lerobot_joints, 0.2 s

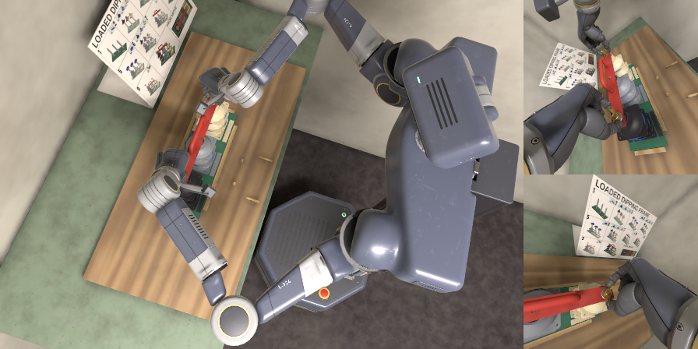R joints 24 97 -99 95 61 -93 110, 532 -117 216, 1 0 -100, 79 -61 0, 10, tips 5 29 123, 17 64 125, 6 43 68, -10 41 60, -22 40 54. L joints 43 85 -86 79 110 -66 -47, 532 121 216, 0 0 -100, -21 98 0, 11, tips 21 -29 125, 15 -66 126, 6 -44 74, -10 -40 66, -22 -39 60. Torso joints 675. Base. Camera 325 456 1343, 1 -34 -94, -95 -30 10
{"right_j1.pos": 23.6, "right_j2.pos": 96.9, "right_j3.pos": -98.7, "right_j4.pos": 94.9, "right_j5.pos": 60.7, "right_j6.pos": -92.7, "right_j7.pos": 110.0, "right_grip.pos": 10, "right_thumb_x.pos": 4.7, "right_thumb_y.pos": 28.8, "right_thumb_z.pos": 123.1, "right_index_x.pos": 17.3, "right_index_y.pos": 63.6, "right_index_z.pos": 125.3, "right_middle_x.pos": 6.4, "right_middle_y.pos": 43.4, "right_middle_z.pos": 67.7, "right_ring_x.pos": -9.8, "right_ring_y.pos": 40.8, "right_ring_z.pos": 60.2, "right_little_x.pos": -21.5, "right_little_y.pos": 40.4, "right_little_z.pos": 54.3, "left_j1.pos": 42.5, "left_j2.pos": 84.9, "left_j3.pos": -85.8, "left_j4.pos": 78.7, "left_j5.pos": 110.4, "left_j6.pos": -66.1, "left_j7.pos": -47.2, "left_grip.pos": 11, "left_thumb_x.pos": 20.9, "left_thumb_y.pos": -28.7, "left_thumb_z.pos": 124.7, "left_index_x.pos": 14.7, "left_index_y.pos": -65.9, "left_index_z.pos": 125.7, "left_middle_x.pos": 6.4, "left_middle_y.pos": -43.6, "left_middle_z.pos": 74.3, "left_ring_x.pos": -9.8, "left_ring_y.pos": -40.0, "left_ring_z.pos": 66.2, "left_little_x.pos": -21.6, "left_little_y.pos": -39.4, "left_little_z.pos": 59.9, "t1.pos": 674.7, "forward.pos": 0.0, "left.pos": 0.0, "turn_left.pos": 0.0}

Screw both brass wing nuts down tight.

{"right_j1.pos": 23.5, "right_j2.pos": 97.0, "right_j3.pos": -98.6, "right_j4.pos": 94.8, "right_j5.pos": 61.0, "right_j6.pos": -93.2, "right_j7.pos": 110.3, "right_grip.pos": 0, "right_thumb_x.pos": 15.7, "right_thumb_y.pos": 34.8, "right_thumb_z.pos": 123.1, "right_index_x.pos": 16.0, "right_index_y.pos": 60.4, "right_index_z.pos": 124.3, "right_middle_x.pos": 6.5, "right_middle_y.pos": 43.4, "right_middle_z.pos": 68.8, "right_ring_x.pos": -9.9, "right_ring_y.pos": 41.0, "right_ring_z.pos": 60.2, "right_little_x.pos": -21.4, "right_little_y.pos": 40.4, "right_little_z.pos": 55.2, "left_j1.pos": 42.4, "left_j2.pos": 84.9, "left_j3.pos": -85.8, "left_j4.pos": 78.7, "left_j5.pos": 110.7, "left_j6.pos": -66.6, "left_j7.pos": -47.8, "left_grip.pos": 0, "left_thumb_x.pos": 2.9, "left_thumb_y.pos": -30.7, "left_thumb_z.pos": 122.7, "left_index_x.pos": 15.7, "left_index_y.pos": -59.8, "left_index_z.pos": 124.7, "left_middle_x.pos": 6.3, "left_middle_y.pos": -43.4, "left_middle_z.pos": 74.9, "left_ring_x.pos": -10.6, "left_ring_y.pos": -40.1, "left_ring_z.pos": 66.3, "left_little_x.pos": -21.4, "left_little_y.pos": -39.4, "left_little_z.pos": 59.9, "t1.pos": 674.8, "forward.pos": -0.1, "left.pos": -0.1, "turn_left.pos": 0.0}
